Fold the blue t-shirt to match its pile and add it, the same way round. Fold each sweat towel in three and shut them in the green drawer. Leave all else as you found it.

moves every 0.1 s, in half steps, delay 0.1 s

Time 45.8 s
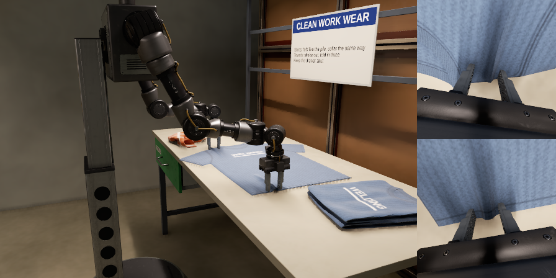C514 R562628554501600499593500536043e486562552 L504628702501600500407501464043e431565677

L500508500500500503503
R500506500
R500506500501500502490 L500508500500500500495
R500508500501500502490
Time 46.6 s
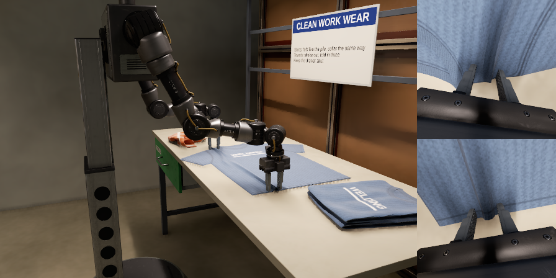C514 R562628554500600500593500536039e487562552 L504628702501600500407501464032e431565677

hold
R500506500 L497508500500500500500
R500506500500500500495 L499508498500500500493
R500508500
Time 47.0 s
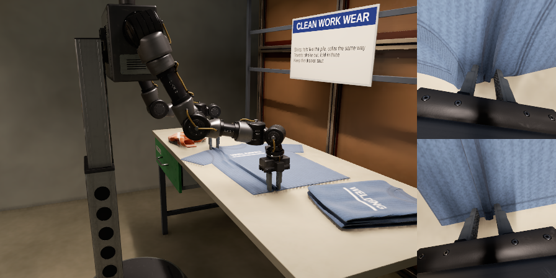C514 R562628554500600500593500536025e487562552 L504628702501600500407501464025e431565677

hold
hold
R500508500500500500492 L500508500500500503493
hold
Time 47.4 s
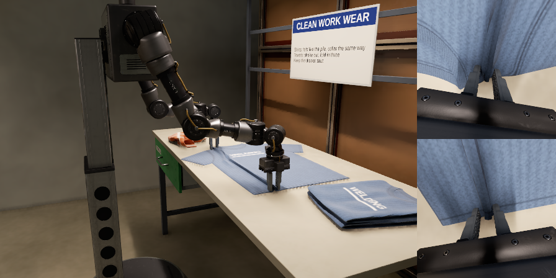C514 R562628554501600500593499536018e486562552 L504628702501600500407501464018e431565677

hold
hold
R500506500501500502491 L497508500500500500491
R500508500501500502491 L497508500500500500491
